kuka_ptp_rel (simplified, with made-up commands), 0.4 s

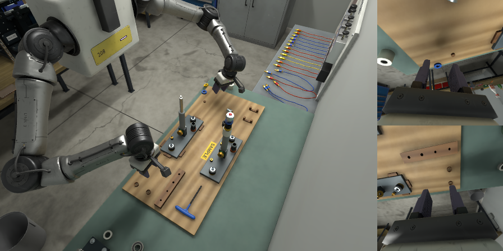R joints 34 50 -45 118 60 -101 51, 425 -275 160, 0 1 -100, 0 -100 -1, 40. L joints 49 52 -70 99 80 -91 17, 431 298 97, -32 -7 -94, -41 -89 21, 43. Torso joints 469. Base. Camera 754 -534 865, -33 54 -77, 86 51 -1

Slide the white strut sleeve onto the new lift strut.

L: PTP_REL {A1 6.50, A2 -1.85, A3 -8.59, A4 -19.38, A5 2.14, A6 -14.43, A7 -6.36}
